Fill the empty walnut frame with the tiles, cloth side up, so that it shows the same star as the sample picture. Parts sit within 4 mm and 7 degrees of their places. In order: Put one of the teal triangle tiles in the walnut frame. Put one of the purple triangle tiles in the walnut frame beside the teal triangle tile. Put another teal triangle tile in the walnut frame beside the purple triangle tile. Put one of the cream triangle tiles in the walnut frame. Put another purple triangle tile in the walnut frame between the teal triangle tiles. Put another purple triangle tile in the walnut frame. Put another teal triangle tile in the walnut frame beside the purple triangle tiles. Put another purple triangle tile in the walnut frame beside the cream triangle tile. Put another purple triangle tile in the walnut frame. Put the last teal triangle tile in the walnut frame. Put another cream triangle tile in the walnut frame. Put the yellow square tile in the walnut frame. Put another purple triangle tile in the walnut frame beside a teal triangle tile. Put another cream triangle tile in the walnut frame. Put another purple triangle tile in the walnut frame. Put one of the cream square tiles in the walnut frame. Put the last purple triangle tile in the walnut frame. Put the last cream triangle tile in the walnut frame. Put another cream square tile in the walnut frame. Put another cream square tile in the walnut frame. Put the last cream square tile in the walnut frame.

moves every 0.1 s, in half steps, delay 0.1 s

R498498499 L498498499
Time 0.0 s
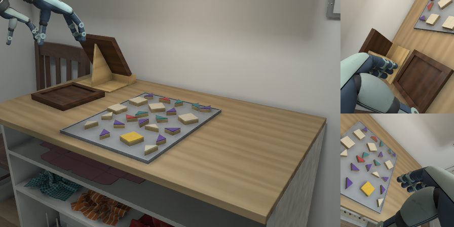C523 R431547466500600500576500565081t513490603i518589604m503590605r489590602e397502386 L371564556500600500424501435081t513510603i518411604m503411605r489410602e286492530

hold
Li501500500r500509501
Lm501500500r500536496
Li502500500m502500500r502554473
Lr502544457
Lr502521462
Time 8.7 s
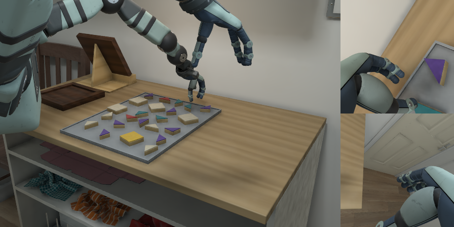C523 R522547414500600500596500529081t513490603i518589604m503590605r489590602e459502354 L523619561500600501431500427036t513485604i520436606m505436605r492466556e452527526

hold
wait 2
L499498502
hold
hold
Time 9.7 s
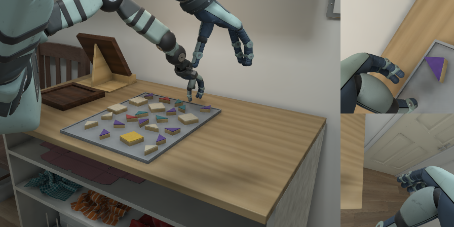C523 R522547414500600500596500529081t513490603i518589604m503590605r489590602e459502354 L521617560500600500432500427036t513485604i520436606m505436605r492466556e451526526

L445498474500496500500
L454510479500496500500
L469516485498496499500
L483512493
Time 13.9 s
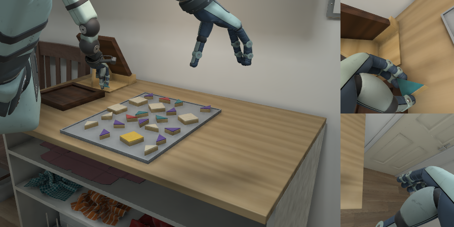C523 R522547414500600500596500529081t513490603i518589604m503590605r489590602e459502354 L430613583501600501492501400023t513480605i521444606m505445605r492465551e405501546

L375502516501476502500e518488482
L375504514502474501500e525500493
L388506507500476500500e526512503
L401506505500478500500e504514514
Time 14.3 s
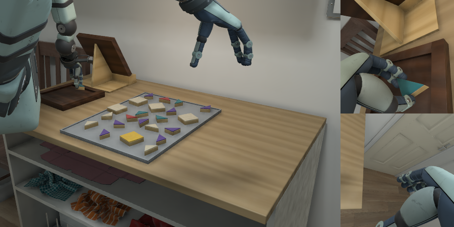C523 R522547414500600500596500529081t513490603i518589604m503590605r489590602e459502354 L404614586500600500510501400023t513480605i521444606m505445605r492465551e406499544

L423510499500478500500e490516520
L447514497500480500500e491516518
L472508496e499512510
L490502497500496500500e501506502
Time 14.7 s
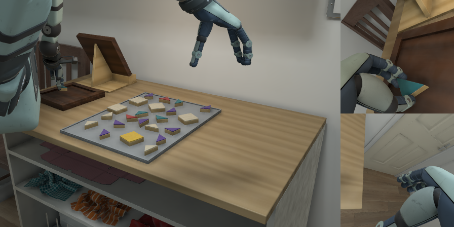C523 R521547414500600500596500529081t513490603i518589604m503590605r489590602e459502354 L387616587500600500525500403023t513480605i521444606m505445605r492465551e405502547

hold
hold
hold
hold
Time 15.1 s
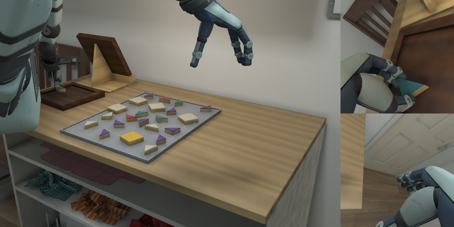C523 R522547414500600500596500529081t513490603i518589604m503590605r489590602e459502354 L386617587500600500527500404023t513480605i521444606m505445605r492465551e405502548

L499500498
hold
Lt502495499i498505499
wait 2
L498512499504500493500
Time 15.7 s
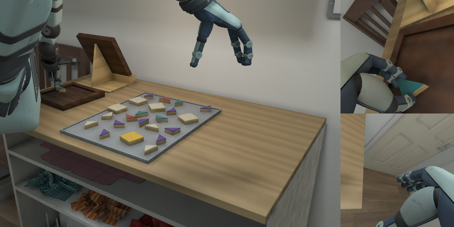C523 R522547414500600500596500529081t513490603i518589604m503590605r489590602e459502354 L386617587500600500527500404023t513480605i520444606m505445605r492465551e405502548

L498524499506500487500e482522526
L498524501e498526522
L498516501501502496500e511520513
L501512498
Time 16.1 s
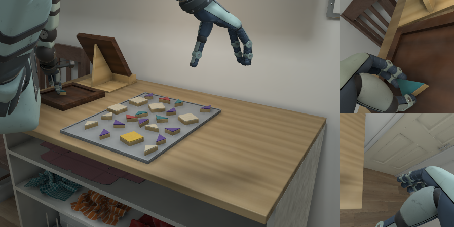C523 R522547414500600500596500529081t513490603i518589604m503590605r489590602e459502354 L386620587505600502527501404023t514480605i520444606m505445605r492465551e403506551

L499508498t500496499i499504499
L499504498t500499500i500501500
Lt500501500i500499500m500499500
hold
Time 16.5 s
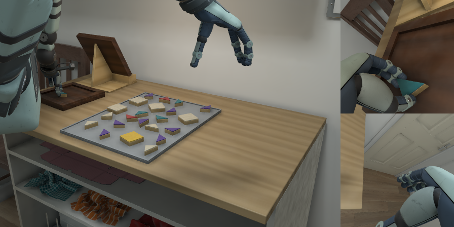C523 R522547414500600500596500529081t513490603i518589604m503590605r489590602e459502354 L387623587506600503526501403023t514480605i520443606m505446605r492465551e404508553

Lt500501500i500499500m500498500
Lt500501500i500499500m500498500
Lt500503500i499497500m500496500
Lt500505500i499493499m500492500r500500501
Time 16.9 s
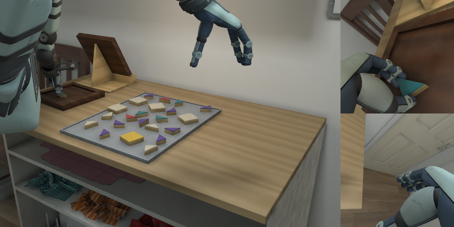C523 R522547414500600500596500529081t513490603i518589604m503590605r489590602e459502354 L387623587506600503526501403026t513481605i521441606m505444605r492465551e404508553

Lt500503500r500501503
Lt499501500i500498499m500496500
Lr500501503
hold
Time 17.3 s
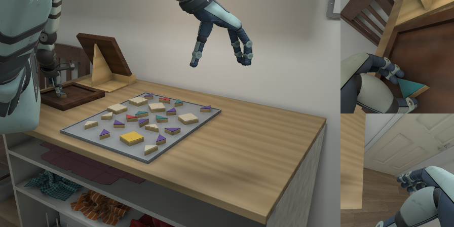C523 R522547414500600500596500529081t513490603i518589604m503590605r489590602e459502354 L387623587506600503526501403036t513485605i520435605m505437605r492466554e404508553

Li500501500
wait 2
L498492499
L498484499
L499474498
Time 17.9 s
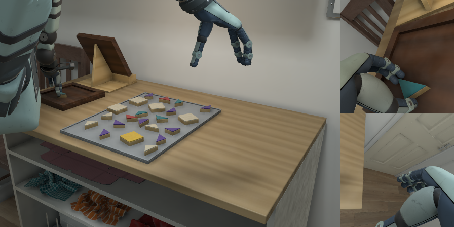C523 R522547414500600500596500529081t513490603i518589604m503590605r489590602e459502354 L387622587506600503526501403035t513485605i520437605m505437605r492466555e404508553

L502466499t500501500i500499500m501499500
L521466508499500502500
L546470515499502502500
L575478507499504504500
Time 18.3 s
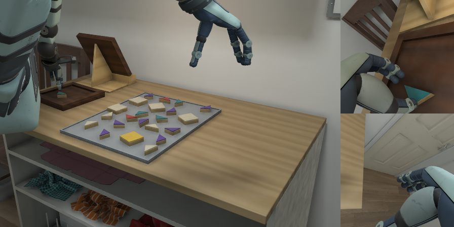C523 R521547414500600500596500529081t513490603i518589604m503590605r489590602e459502354 L390616588505600502526501403036t513485605i520436605m506436605r492466555e406503548

L595486490
L601492473499502502500
L598494462499502502500
L595496452499502502500
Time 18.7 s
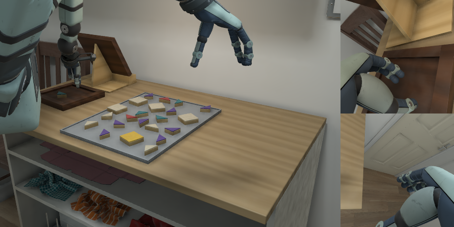C523 R522547414500600500596500529081t513490603i518589604m503590605r489590602e459502354 L409613585504600501523501403037t512485605i520436605m506436605r492466555e422501538

L593498445
L588500440500502500500
L583500434499502502500
L577500428
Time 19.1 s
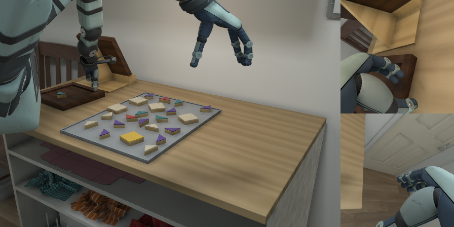C523 R522547414500600500596500529081t513490603i518589604m503590605r489590602e459502354 L429613573502600501522501402037t512485605i520436605m506436605r492466555e437502522

L574500423498502499500
L567502419498504499500
L560502415e506496441
L552504411499502502500e496490470
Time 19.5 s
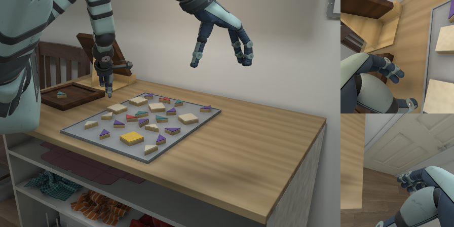C523 R522547413500600500596500529081t513490603i518589604m503590605r489590602e459502354 L443613559502600500521500402037t512485605i520436605m506436605r492466555e444503503

L549504408e495492482
L542506404500502500500e499498481
L533508399e504504487
L519512404498504499500e509508490
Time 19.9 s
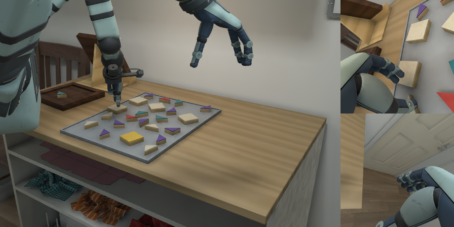C523 R522547413500600500596500529081t513490603i518589604m503590605r489590602e459502354 L454615536500600501519501402037t512485605i520436605m506436605r492466555e443501497

L506514412498504501500e512514493
L492518433e517518492
L482518460500502500500e517520499
L485514481
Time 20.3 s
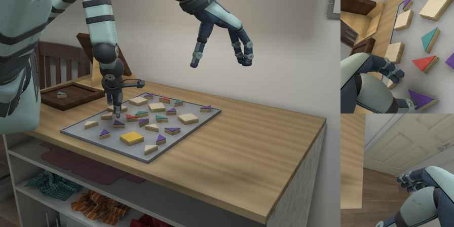C523 R522547413500600500596500529081t513490603i518589604m503590605r489590602e459502354 L455618519500600500518500402037t512485605i520436605m506436605r492466555e445504495

hold
hold
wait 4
L497500503
hold
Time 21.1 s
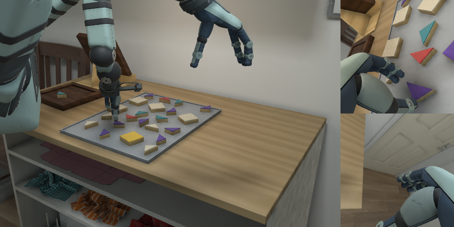C523 R522547413500600500596500529081t513490603i518589604m503590605r489590602e459502354 L453619518500600500517500401037t512485605i520436605m506436605r492466555e447506495

hold
hold
L498510499
L498520499
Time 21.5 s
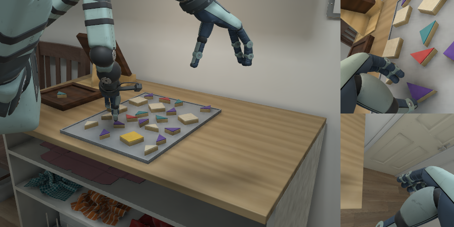C523 R522547413500600500596500529081t513490603i518589604m503590605r489590602e459502354 L453619518500600500517500401037t512485605i520436605m506436605r492466555e447506495

L498524501e518526509
L498522501t500498500i500501500m500501500e518524518
L498516501t500496499
L498510501t500495499i500502500m499502500r500500498
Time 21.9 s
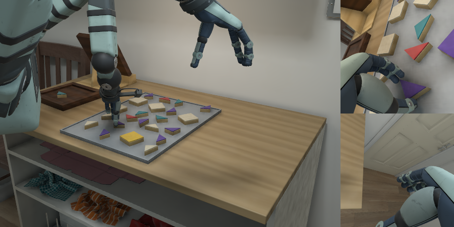C523 R522547413500600500596500529081t513490603i518589604m503590605r489590602e459502354 L453624518500600500517500401036t513485605i520437605m506436605r492466555e450510496

Lt500499500i500500501m499500500r500500501
Lt500502500i500501500m500501500r500500501
Lt500500501i500502500
Lt500496500i500505499m500505500
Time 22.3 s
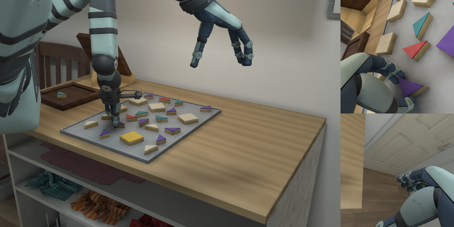C523 R522547413500600500596500529081t513490603i518589604m503590605r489590602e459502354 L453625518500600500517500401033t512483604i520438606m505437605r492466556e451512496

Lt500492500i500508500m500508500
L498500501t500495500i500510500m500510500
Lt500498500i499500500m500499500
Lt501496499i499499499r500500498
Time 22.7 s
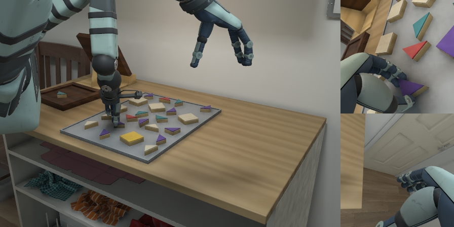C523 R522547413500600500596500529081t513490603i518589604m503590605r489590602e459502354 L453625518500600500517500401024t512480605i521443606m505445605r492466556e451512496

L498500499498502499500i499499499
L498492501t501493499i500505499m500502500r500500497
L498482501t500495499i499507499m500504500
L498472501r500500498
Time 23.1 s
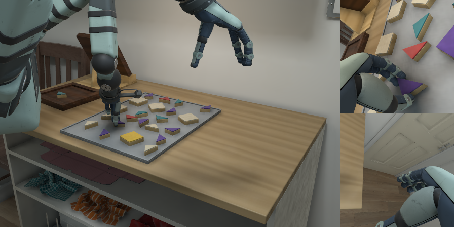C523 R522547413500600500596500529081t513490603i518589604m503590605r489590602e459502354 L453624518500600500516500401024t513478604i520441605m505442605r492466553e451511497

L499466504i499505499r500499498
L506466524500498500500m500501499
L509470550500496500500t501494499
L503478578
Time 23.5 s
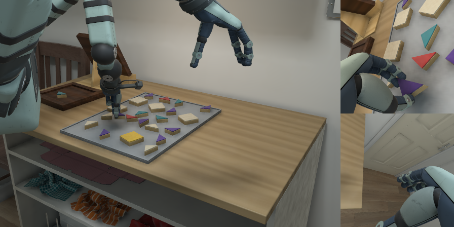C523 R522547413500600500596500529081t513490603i518589604m503590605r489590602e459502354 L454618520500600500516500401023t512479604i520442605m505444605r492466551e446505499

L490484595502498499500
L477488604502498499500
L467492603502498501500
L459494599502498501500
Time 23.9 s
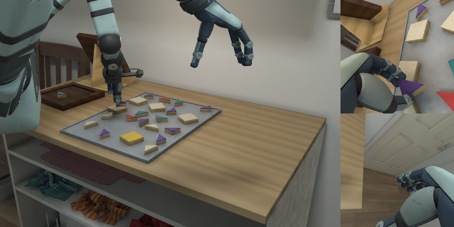C523 R522547414500600500596500529081t513490603i518589604m503590605r489590602e459502354 L452614541500600500519500402023t512478605i520442605m505443605r492465551e441502511

L456494598
L450494594502498499500
L445496590
L438496586502498501500
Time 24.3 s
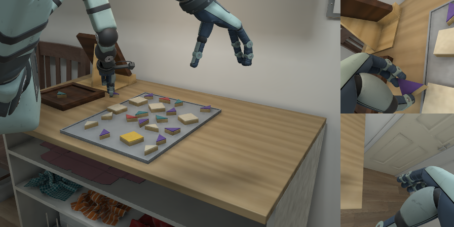C523 R522547413500600500596500529081t513490603i518589604m503590605r489590602e459502354 L444613559500600502520501402023t512478605i520442605m505443605r492465551e433501526

L432496585502498501500e438502565
L429496582502498499500
L426498577502498499500
L423498572502498501500
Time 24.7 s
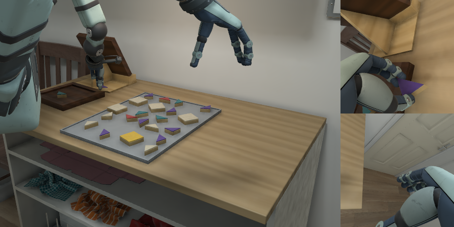C523 R522547414500600500596500529081t513490603i518589604m503590605r489590602e459502354 L429612580501600503521503402023t512478605i520442605m505443605r492465551e420501539

L420498569502498501500
L415500565504498501500e445504524
L410502560504498501500e476504510
L410502553504496501500e501504504
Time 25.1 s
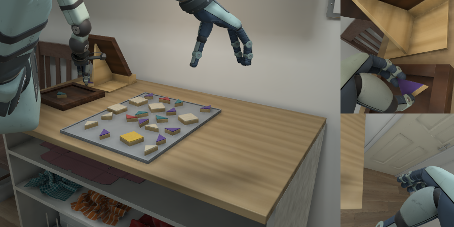C523 R521547414500600500596500529081t513490603i518589604m503590605r489590602e459502354 L412613595500600505523504403023t512478605i520442605m505443605r492465551e406501547

L409500549504496499500e497508510
L409504541e491516516
L414508532504498499500e490520520
L434512512506498502500
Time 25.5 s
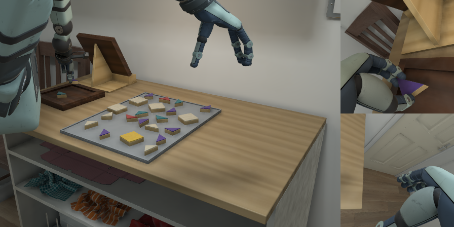C523 R522547414500600500596500529081t513490603i518589604m503590605r489590602e459503354 L393614605500600507525506403023t512478605i520442605m505443605r492465551e404503549

L455516496504496501500
L477510493
hold
L499498498
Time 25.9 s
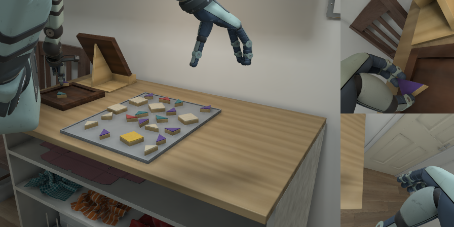C523 R522547414500600500596500529081t513490603i518589604m503590605r489590602e459503354 L385616606499600509527509404023t512478605i520442605m505443605r492465551e402507552

hold
hold
hold
L499498496
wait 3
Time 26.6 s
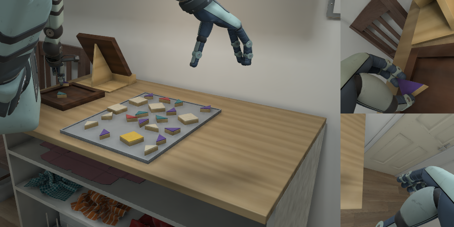C523 R522547414500600500596500529081t513490603i518589604m503590605r489590602e459503354 L385616606499600509527509404023t512478605i520442605m505443605r492465551e402507552

L499510496507502496500
L498520493513504491500
L497522495510502493500
L498518499
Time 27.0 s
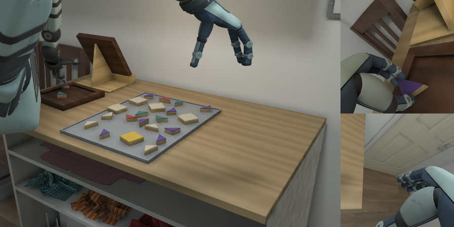C523 R522547414500600500596500529081t513490603i518589604m503590605r489590602e459503354 L385619605503599514525513404023t512478605i520442605m505443605r492465551e400509554

L498512499
L499508498t501496499i499503499m501500500
Lt500499500i500501500m501500500
L498500499t500501500i500499500m500499500
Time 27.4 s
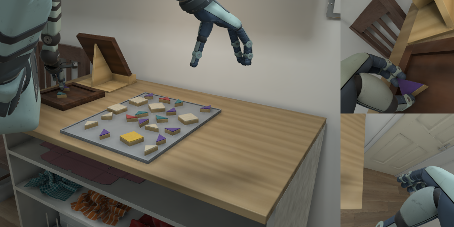C523 R522547414500600500596500529081t513490603i518589604m503590605r489590602e459503354 L385622605504599515526514404024t513479605i520442605m505443605r492465551e399511556

hold
Lt500501500i500499500m499499500
Lt500501500i500499500m500498500
Lt500503500i500497500m500496500
